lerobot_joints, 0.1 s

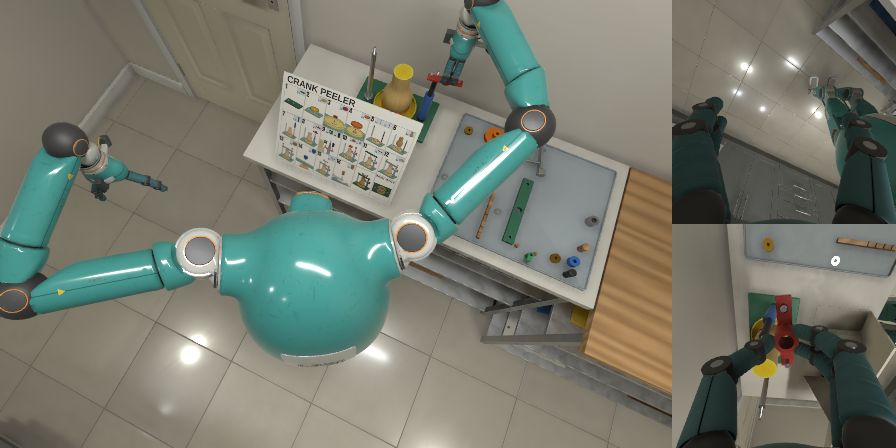R joints 122 82 -100 75 -66 98 37, 488 -421 294, 0 1 -100, -93 37 0, 18, tips 0 -18 145, 12 17 146, -12 18 146. L joints 104 127 -70 127 -60 104 -63, 232 430 278, 0 0 -100, 0 -100 0, 126, tips 0 75 145, 12 -74 147, -12 -74 147. Torso joints 478. Base. Camera -175 -42 1131, 30 -3 -95, -10 -100 0
{"right_j1.pos": 121.9, "right_j2.pos": 82.1, "right_j3.pos": -100.3, "right_j4.pos": 75.1, "right_j5.pos": -66.4, "right_j6.pos": 98.0, "right_j7.pos": 37.4, "right_grip.pos": 14, "right_thumb_x.pos": 0.0, "right_thumb_y.pos": -17.5, "right_thumb_z.pos": 144.7, "right_index_x.pos": 11.5, "right_index_y.pos": 17.3, "right_index_z.pos": 146.2, "right_middle_x.pos": -11.5, "right_middle_y.pos": 17.7, "right_middle_z.pos": 146.5, "left_j1.pos": 104.4, "left_j2.pos": 127.0, "left_j3.pos": -70.3, "left_j4.pos": 127.1, "left_j5.pos": -59.8, "left_j6.pos": 103.5, "left_j7.pos": -62.9, "left_grip.pos": 100, "left_thumb_x.pos": 0.0, "left_thumb_y.pos": 75.1, "left_thumb_z.pos": 145.4, "left_index_x.pos": 11.5, "left_index_y.pos": -74.0, "left_index_z.pos": 146.6, "left_middle_x.pos": -11.5, "left_middle_y.pos": -74.0, "left_middle_z.pos": 146.6, "t1.pos": 477.6, "forward.pos": 0.0, "left.pos": 0.0, "turn_left.pos": 0.0}

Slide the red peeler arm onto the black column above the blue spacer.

{"right_j1.pos": 122.0, "right_j2.pos": 78.3, "right_j3.pos": -100.3, "right_j4.pos": 71.8, "right_j5.pos": -66.0, "right_j6.pos": 98.3, "right_j7.pos": 43.2, "right_grip.pos": 3, "right_thumb_x.pos": 0.0, "right_thumb_y.pos": 1.9, "right_thumb_z.pos": 136.3, "right_index_x.pos": 11.5, "right_index_y.pos": 1.5, "right_index_z.pos": 140.2, "right_middle_x.pos": -11.5, "right_middle_y.pos": 1.4, "right_middle_z.pos": 140.4, "left_j1.pos": 104.5, "left_j2.pos": 127.0, "left_j3.pos": -70.2, "left_j4.pos": 127.1, "left_j5.pos": -59.8, "left_j6.pos": 103.6, "left_j7.pos": -62.9, "left_grip.pos": 100, "left_thumb_x.pos": 0.0, "left_thumb_y.pos": 75.1, "left_thumb_z.pos": 145.4, "left_index_x.pos": 11.5, "left_index_y.pos": -74.0, "left_index_z.pos": 146.6, "left_middle_x.pos": -11.5, "left_middle_y.pos": -74.0, "left_middle_z.pos": 146.6, "t1.pos": 477.3, "forward.pos": 0.0, "left.pos": 0.1, "turn_left.pos": 0.0}
